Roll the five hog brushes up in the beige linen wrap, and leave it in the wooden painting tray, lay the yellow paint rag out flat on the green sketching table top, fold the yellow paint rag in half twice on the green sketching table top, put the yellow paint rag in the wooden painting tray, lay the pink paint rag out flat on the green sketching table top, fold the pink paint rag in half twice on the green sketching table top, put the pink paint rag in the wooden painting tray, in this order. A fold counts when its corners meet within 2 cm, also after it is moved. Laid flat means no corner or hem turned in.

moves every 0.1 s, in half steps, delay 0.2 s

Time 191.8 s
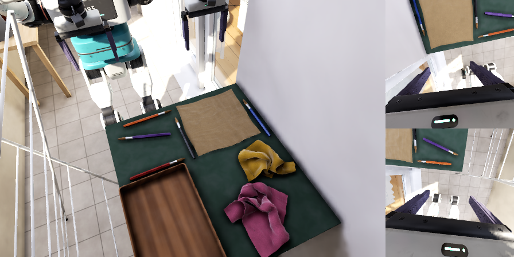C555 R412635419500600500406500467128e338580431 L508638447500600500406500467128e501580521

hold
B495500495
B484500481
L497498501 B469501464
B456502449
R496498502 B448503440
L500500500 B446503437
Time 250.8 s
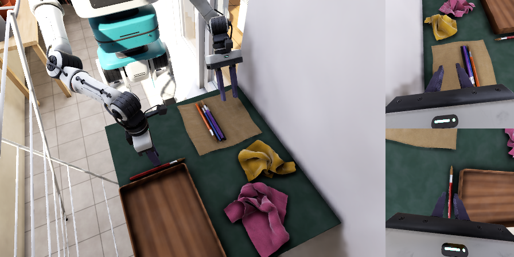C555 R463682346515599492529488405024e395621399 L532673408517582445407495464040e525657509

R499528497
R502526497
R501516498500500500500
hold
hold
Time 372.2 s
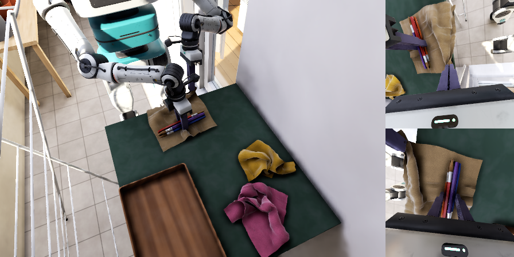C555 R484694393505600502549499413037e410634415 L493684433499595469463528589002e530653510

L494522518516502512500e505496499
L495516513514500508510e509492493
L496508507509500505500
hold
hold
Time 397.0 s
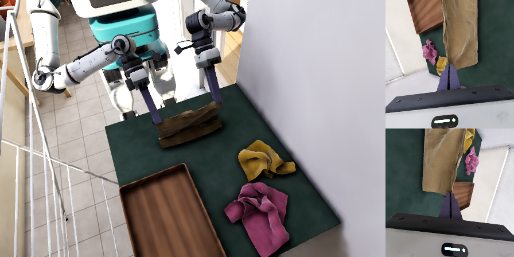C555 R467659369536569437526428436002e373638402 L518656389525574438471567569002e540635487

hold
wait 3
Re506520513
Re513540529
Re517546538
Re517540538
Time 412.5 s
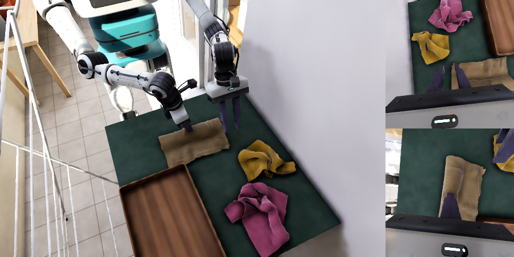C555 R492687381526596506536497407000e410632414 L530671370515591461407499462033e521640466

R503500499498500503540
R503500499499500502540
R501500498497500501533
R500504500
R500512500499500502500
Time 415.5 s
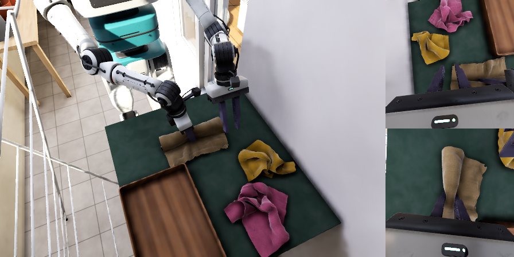C555 R493694378523597504536495407027e414629415 L530671370515591461407499462033e521640466

R499504506503500502490
R499502506500500500490
R499502506500500500490
R499502502502500501490
R499502502502500501490
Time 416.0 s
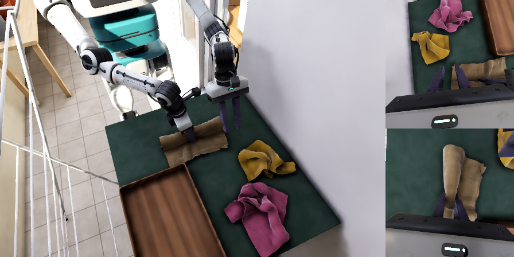C555 R493694378523597504536495407023e414629415 L530671370515591461407499462033e521640466

hold
hold
hold
hold
hold
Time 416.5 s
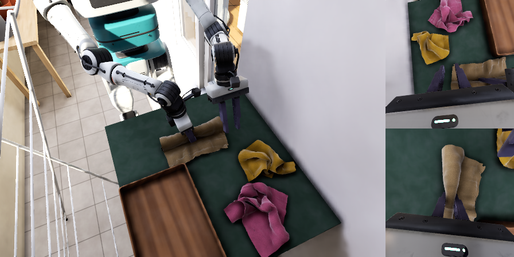C555 R493694377523597503536494407023e414629415 L530671370515591461407499462033e521640466

hold
hold
R497500510
R498498508
R499494506
R500492507
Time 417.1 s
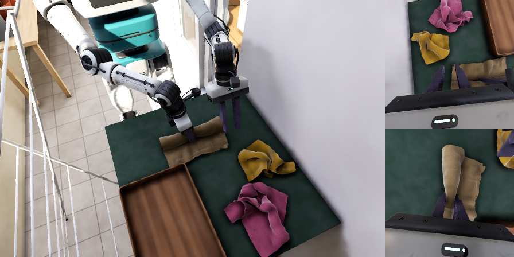C555 R493694377523597503536494407023e414629415 L530671370515591461407499462033e521640466

R502492501
R501492498
R500490500
R500490500
R498490499
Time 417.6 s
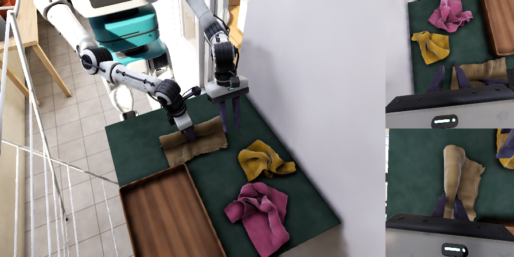C555 R493693378523597504536496407022e414628415 L530671370515591461407499462033e521640466

R498488499
R497488501
R497486501
R497484501
R497482498
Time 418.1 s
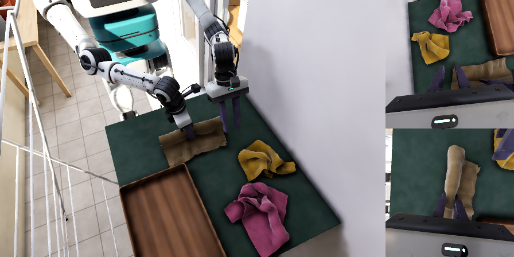C555 R493689378523597504536496407022e414628414 L530671370515591461407499462033e521640466

R497480498
R496480500
R496480500
R494484499
R497490498
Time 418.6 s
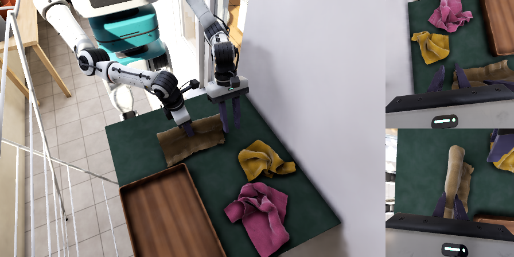C555 R492684378523597504536495407022e412628413 L530671370515591461407499462033e521640466

hold
hold
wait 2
R490490497500504500500
R482480492501508498500
R476476490501508498500
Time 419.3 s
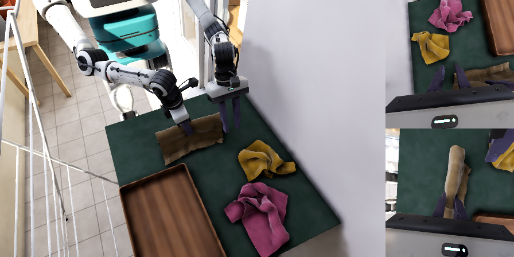C555 R491683377523597504536496407022e412628413 L530671370515591461407499462033e521640466

R474474489501508498500
R474472489501510498500
R474474489503512499500
R478478489502516501500
R481480489500522500500
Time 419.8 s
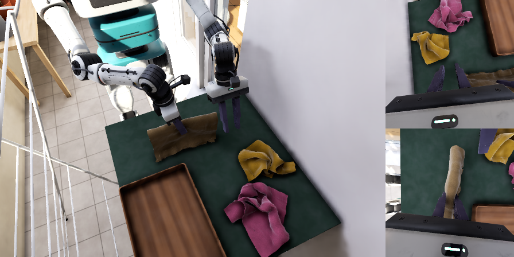C555 R485676375525597503528495404022e406631410 L530671370515591461407499462033e521640466

R482480487498526499500
R483480485498528499500
R485482486500528500500
R488482486500526500500
R489484484498526499500
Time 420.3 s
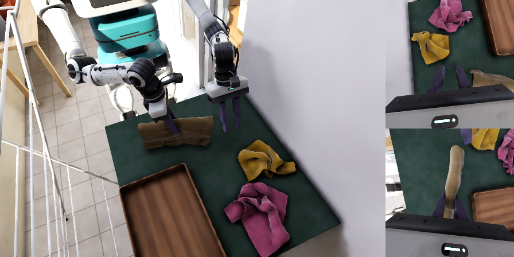C555 R479670371525597497507495400022e402633409 L530671370515591461407499462033e521640466

R489484484498528499500
R488486486500528500500
R489488484498526499500
R490490482498526499500
R490490482498528499500
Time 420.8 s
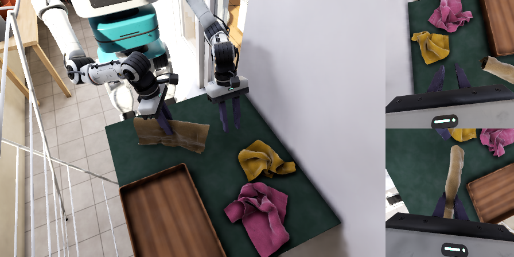C555 R476666367524596490481495402022e401633409 L530671370515591461407499462033e521640466

R491490480498528499500
R491490480498526499500
R492492479498526499500
R493492477498526499500
R495492476498528499500
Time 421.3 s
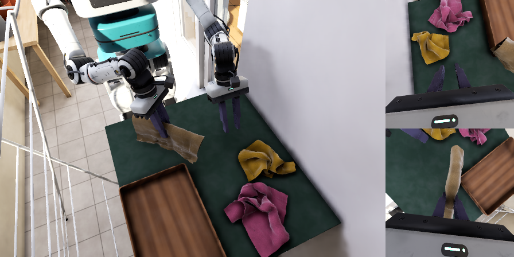C555 R473664362522596483459494409022e401633408 L530671370515591461407499462033e521640466

R495494476498528499500
R496496479497526498500
R497498477497526498500
R498498476497526501500
R499498474497526501500
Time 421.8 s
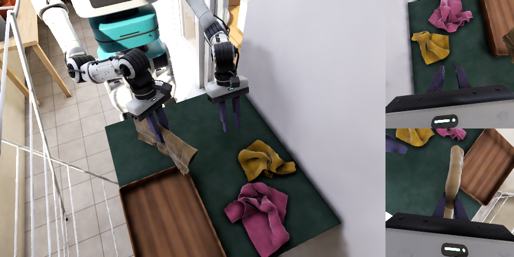C555 R472662356518595476435493424022e403631408 L530671370515591461407499462033e521640466

R501498475498526499500
R501498475498526499500
R501500475497526501500
R501500475497526501500
R500498477497526501500
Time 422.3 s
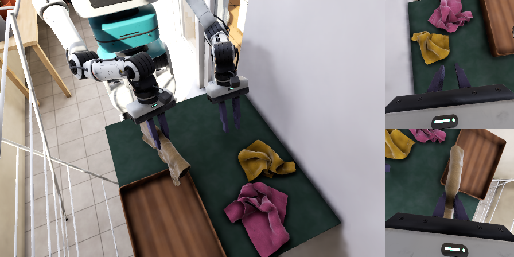C555 R471662349511595471418492443022e407626408 L530671370515591461407499462033e521640466

R501498482498524499500
R501500491498514499500
hold
R500500500500500500500
hold
